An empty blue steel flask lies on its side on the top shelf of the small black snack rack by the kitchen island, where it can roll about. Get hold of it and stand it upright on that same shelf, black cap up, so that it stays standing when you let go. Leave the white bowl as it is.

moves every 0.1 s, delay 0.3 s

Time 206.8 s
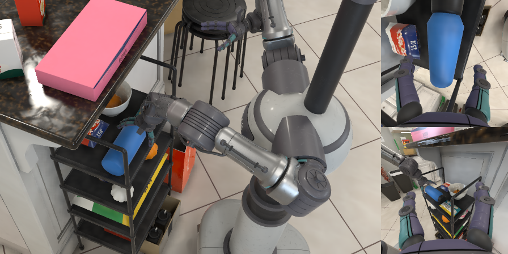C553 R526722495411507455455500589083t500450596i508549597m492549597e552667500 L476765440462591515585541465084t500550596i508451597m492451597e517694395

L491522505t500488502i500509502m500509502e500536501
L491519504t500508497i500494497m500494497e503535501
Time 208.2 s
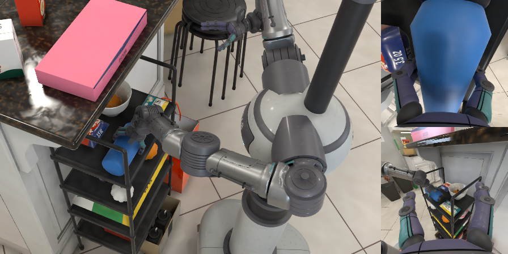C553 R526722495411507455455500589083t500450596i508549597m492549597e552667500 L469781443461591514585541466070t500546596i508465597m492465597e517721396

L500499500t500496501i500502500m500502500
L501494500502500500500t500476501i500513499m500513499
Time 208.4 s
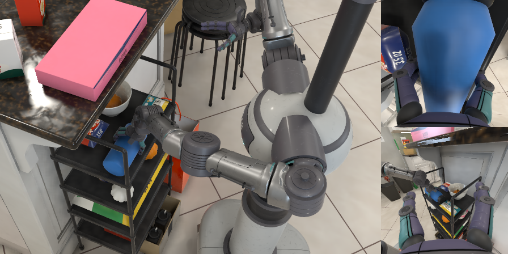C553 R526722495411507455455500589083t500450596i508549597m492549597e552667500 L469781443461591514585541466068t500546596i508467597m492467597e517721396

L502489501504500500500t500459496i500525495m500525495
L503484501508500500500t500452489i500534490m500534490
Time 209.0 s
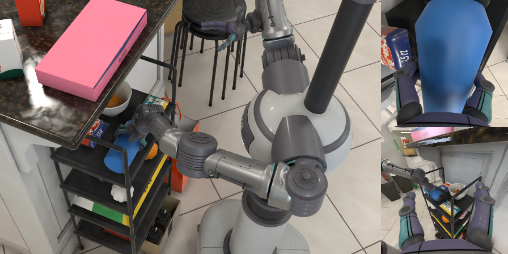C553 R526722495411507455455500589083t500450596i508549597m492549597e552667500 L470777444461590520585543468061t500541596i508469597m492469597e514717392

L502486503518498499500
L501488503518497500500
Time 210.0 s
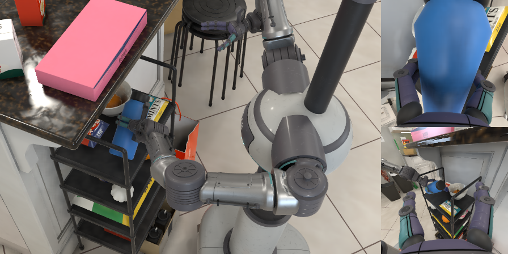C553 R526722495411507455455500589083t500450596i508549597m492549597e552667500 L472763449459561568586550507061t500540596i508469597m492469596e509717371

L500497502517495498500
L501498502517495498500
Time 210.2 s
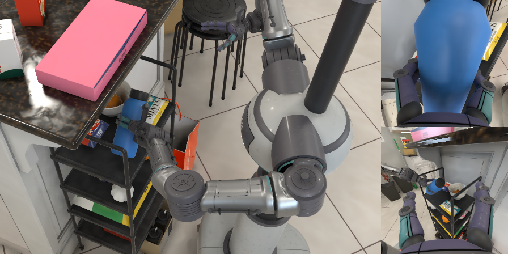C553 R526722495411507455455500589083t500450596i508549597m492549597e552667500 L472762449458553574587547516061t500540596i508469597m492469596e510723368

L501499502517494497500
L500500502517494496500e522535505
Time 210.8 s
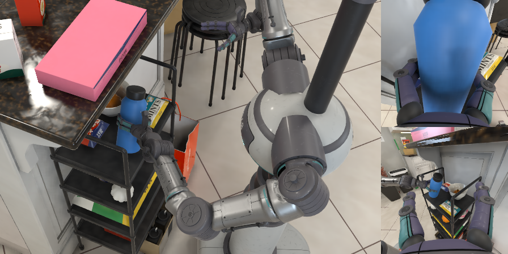C553 R526722495411507455455500589083t500450596i508549597m492549597e552667500 L472760451451525583586530542061t500540596i508469597m492469597e520744366

L501504501515494495500
L500503500512495496500
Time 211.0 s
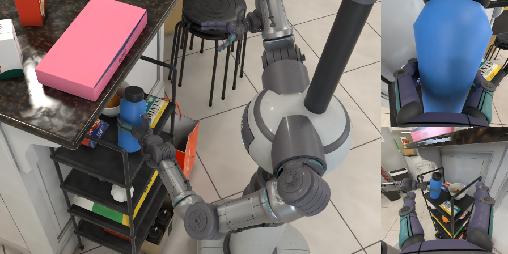C553 R526722495411507455455500589083t500450596i508549597m492549597e552667500 L472760451447516584585521549061t500540596i508469597m492469597e524749368

L500502500509496497500
L500501500
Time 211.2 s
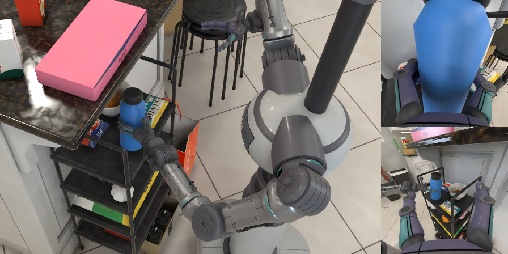C553 R526722495411507455455500589083t500450596i508549597m492549597e552667500 L472761451444508582583512555061t500540596i508469597m492469597e529754371

hold
L500499500500500500500
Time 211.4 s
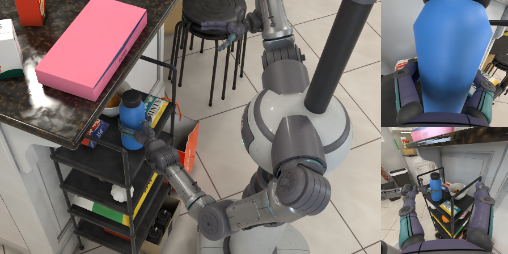C553 R526722495411507455455500589083t500450596i508549597m492549597e552667500 L472762451441503581581504559061t500540596i508468597m492469597e532756373

hold
hold
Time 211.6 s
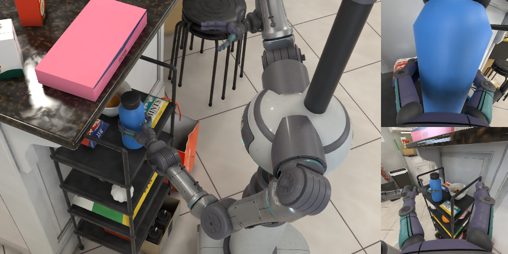C553 R526722495411507455455500589083t500450596i508549597m492549597e552667500 L472762451439500580580500561061t500540596i508468597m492469597e534757375

hold
L501503500502500501500
L501506500504500503500
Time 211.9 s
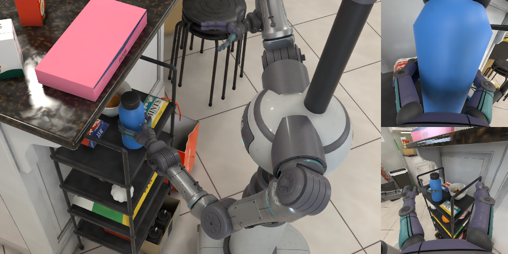C553 R526722495411507455455500589083t500450596i508549597m492549597e552667500 L472762451439500579579500561061t500540596i508468597m492469597e534757375

L500507500504500503500
L500506500
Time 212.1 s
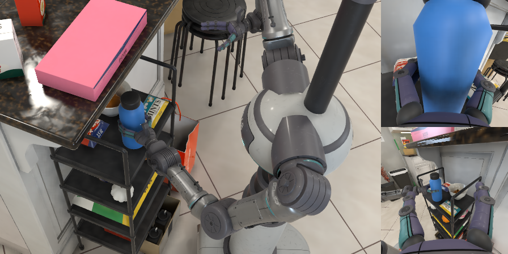C553 R526722495411507455455500589083t500450596i508549597m492549597e552667500 L472762451439500579579500561061t500540596i508468597m492469597e534757375

L500504500
L500503500t500466496i500528494m500528494
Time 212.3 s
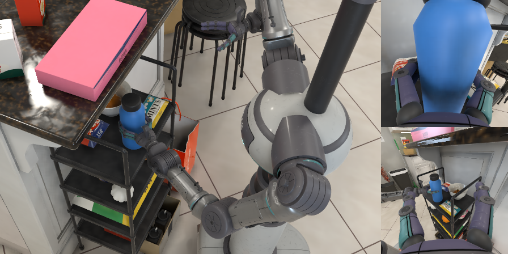C553 R526722495411507455455500589083t500450596i508549597m492549597e552667500 L472764451439496579579500561061t500540596i508468597m492469597e534757375

L500503500500500500500t500488502i500510500m500510500
Lt500501500i500500501m500499500
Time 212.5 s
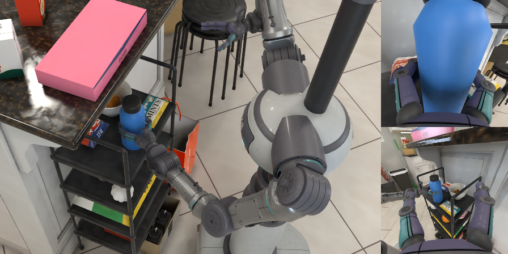C553 R526722495411507455455500589083t500450596i508549597m492549597e552667500 L472765451439494579579500561061t500540596i508468597m492469597e534757376

Li500499500
hold
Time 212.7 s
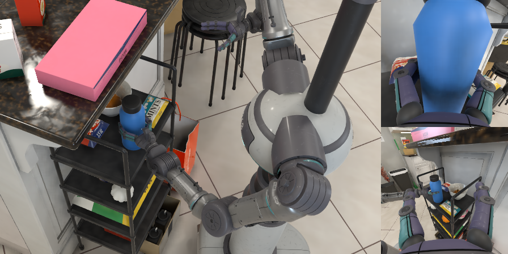C553 R526722495411507455455500589083t500450596i508549597m492549597e552667500 L472765451439494579580500561061t500540596i508468597m492468597e534757376

Lt500499500i500500499m500499500
Lt500502500i500498500m500498500
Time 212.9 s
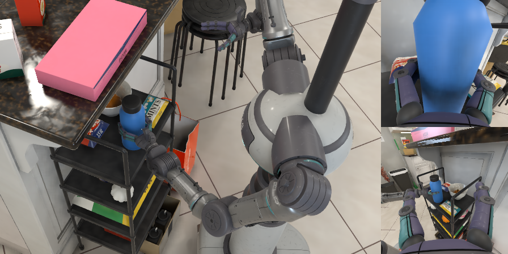C553 R526722495411507455455500589083t500450596i508549597m492549597e552667500 L472765451439494579580500561065t500542596i508467597m492467597e534757376

Lt500504500i500493500m500493500
L502500497t500506500i500490500m500490500
L505499493t500506500i500489500m500489500
L509498488i500491500m500491500
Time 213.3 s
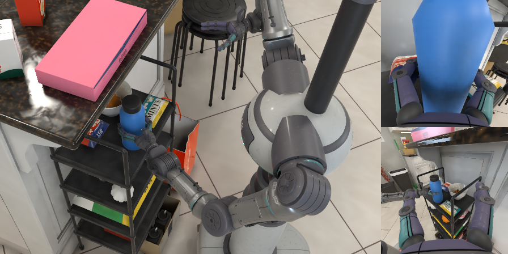C553 R526722495411507455455500589083t500450596i508549597m492549597e552667500 L472766451439494579580500561067t500543595i508466597m492465597e534757376

L513497484
L516494479498500498500
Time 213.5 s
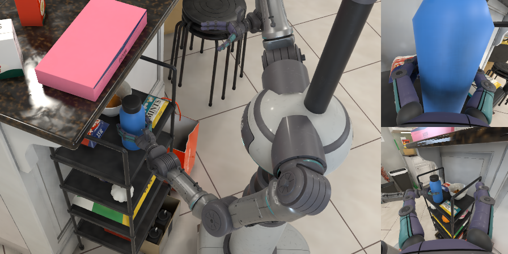C553 R526722495411507455455500589083t500450596i508549597m492549597e552667500 L472766451439494579580500561075t500547595i508460597m492460597e534757376

L519492475495500496500m500499500
L520490474492500494500e524510476
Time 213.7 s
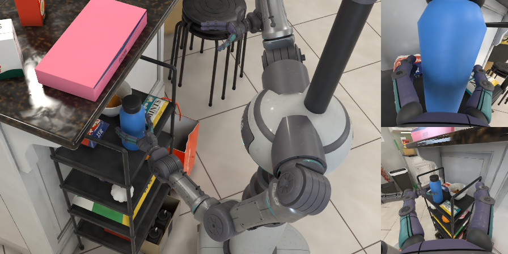C553 R526722495411507455455500589083t500450596i508549597m492549597e552667500 L474766449439494579579500561084t500550595i508453597m492453597e536759373

L519488475491500493500e523509482
L518488479492501494500e518505484
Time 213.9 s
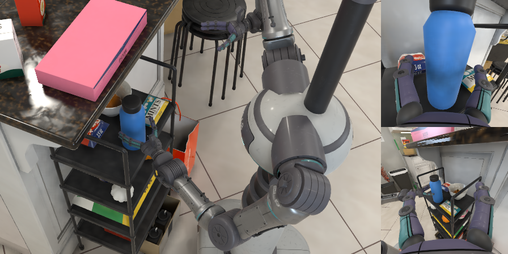C553 R526722495411507455455500589083t500450596i508549597m492549597e552667500 L477764444439496579579500561084t500551595i508451597m492451597e539761368

L515489482495500496500t500499501e512502485
L510492487497500498500e508501490
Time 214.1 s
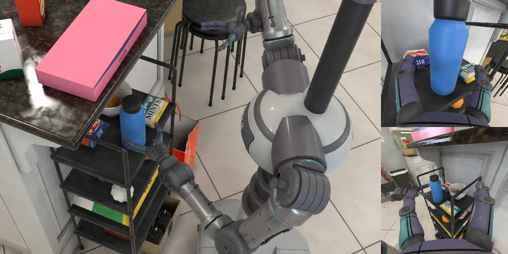C553 R526722495411507455455500589083t500450596i508549597m492549597e552667500 L481763438439503579579500561084t500551595i508451597m492451597e544763362

L504496494e503501495
Le500500499
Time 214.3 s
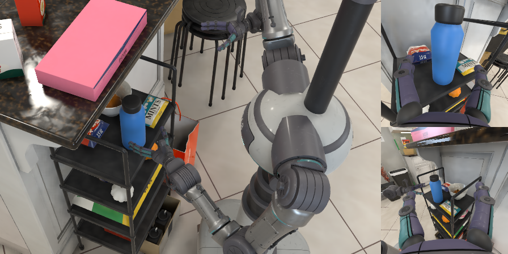C553 R526722495411507455455500589083t500450596i508549597m492549597e552667500 L485760434440511579580500561084t500551595i508451597m492450597e548764359

hold
L500500500
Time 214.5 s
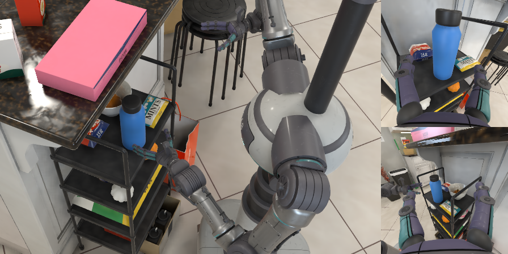C553 R526722495411507455455500589083t500450596i508549597m492549597e552667500 L488759431440514579580500561084t500550596i508451597m492450597e550765356

hold
hold
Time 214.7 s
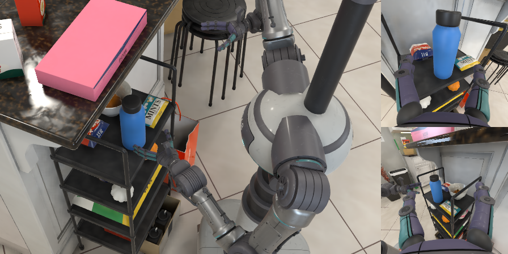C553 R526722495411507455455500589083t500450596i508549597m492549597e552667500 L488758430440514579580500561084t500550596i508451597m492450597e550765356

hold
hold
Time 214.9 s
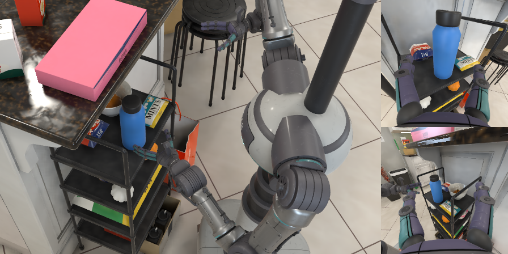C553 R526722495411507455455500589083t500450596i508549597m492549597e552667500 L488758430440514579580500561084t500550596i508451597m492450597e550765356

hold
hold
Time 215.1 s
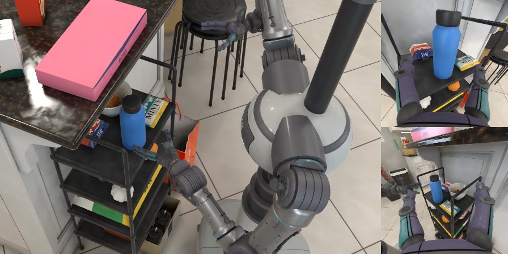C553 R526722495411507455455500589083t500450596i508549597m492549597e552667500 L488758430440514579580500561084t500550596i508451597m492450597e550765356

hold
hold
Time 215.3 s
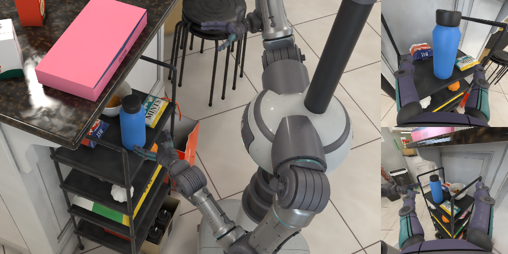C553 R526722495411507455455500589083t500450596i508549597m492549597e552667500 L488758430440514579580500561084t500550596i508451597m492450597e550765356

done
